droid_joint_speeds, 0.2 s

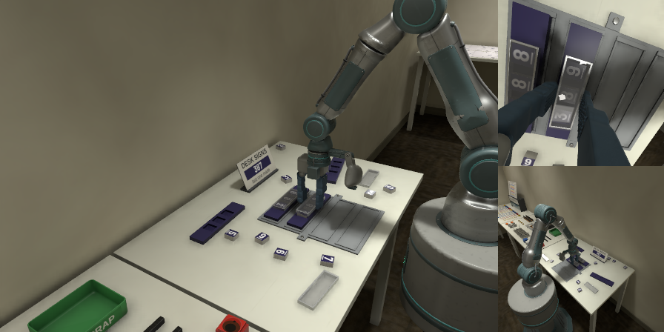R joints -10 26 126 3 31 -87, 436 78 39, -5 2 -100, -100 -7 5, 39. Torso joints 75. Base. Camera -32 1035 678, 54 -72 -44, -80 -60 -1

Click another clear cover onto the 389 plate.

[-0.01, 0.02, -0.02, 0.00, 0.00, 0.01, 0.66, 0.000, 0.000, 0.000, 0.00]
